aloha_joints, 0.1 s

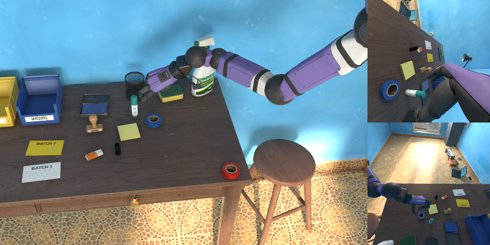R joints -39 29 69 -45 -47 -41, 409 518 915, 51 24 -83, -44 90 0, 80, tips 15 0 122, 24 95 122, 6 95 123, -9 31 78, -19 32 71. Torso joints 353. Base. Camera -820 614 1873, 73 -13 -67, -15 -99 3
[-0.684, 0.503, 1.207, -0.788, -0.826, -0.714, 0.86, 0.015, 0.000, 0.122, 0.024, 0.095, 0.122, 0.006, 0.095, 0.123, -0.009, 0.031, 0.078, -0.019, 0.032, 0.071, 0.353, 0.000, 0.000, 0.000]

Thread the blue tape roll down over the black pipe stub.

[-0.684, 0.504, 1.211, -0.793, -0.830, -0.709, 0.86, 0.015, 0.000, 0.122, 0.024, 0.095, 0.121, 0.006, 0.096, 0.123, -0.009, 0.031, 0.078, -0.018, 0.033, 0.070, 0.327, 0.000, 0.000, 0.000]
